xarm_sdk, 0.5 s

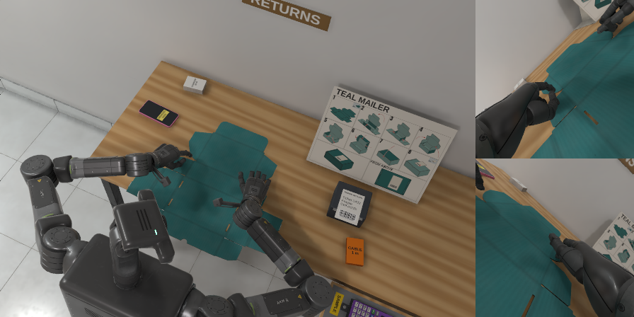R 561 -139 805, 31 5 -95, 94 15 31, 0, tips 64 96 80, 23 81 105, 5 84 111, -13 78 106, -32 68 91. L 540 146 815, 20 -6 -98, -94 28 -21, 0, tips 32 -78 95, 29 -110 121, 5 -40 64, -10 -38 59, -22 -38 54. Base. Camera -190 -329 2257, 50 17 -85, 40 -92 5
right.set_servo_cartesian([561.2, -138.5, 804.5, 161.9, 0.0, 98.9])
right.set_gripper_position(0)
right.move_thumb(64.0, 95.6, 80.0)
right.move_index(23.4, 80.9, 105.2)
right.move_middle(4.9, 83.6, 111.0)
right.move_ring(-13.0, 78.5, 106.0)
right.move_little(-31.7, 68.4, 90.8)
left.set_servo_cartesian([539.9, 145.9, 815.2, -167.7, -0.1, -106.8])
left.set_gripper_position(0)
left.move_thumb(32.5, -78.1, 94.6)
left.move_index(28.7, -109.9, 121.1)
left.move_middle(5.2, -40.4, 63.8)
left.move_ring(-9.7, -37.6, 58.9)
left.move_little(-22.0, -37.8, 54.1)
base.move(0.0, 0.0, 0.0)

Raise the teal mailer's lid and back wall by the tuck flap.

right.set_servo_cartesian([614.1, -119.5, 852.4, 162.0, -1.9, 100.6])
right.move_thumb(64.7, 96.2, 79.1)
right.move_index(23.3, 81.3, 105.8)
right.move_middle(4.4, 83.9, 111.0)
right.move_ring(-12.9, 78.4, 106.0)
right.move_little(-31.7, 68.8, 91.2)
left.set_servo_cartesian([472.9, 146.3, 836.9, -169.3, 0.3, -124.6])
left.move_thumb(32.3, -78.2, 94.7)
left.move_index(28.8, -110.1, 120.7)
left.move_middle(5.3, -40.2, 64.3)
left.move_ring(-9.7, -37.6, 58.7)
left.move_little(-21.8, -37.4, 54.6)
base.move(-0.1, 0.2, 0.0)
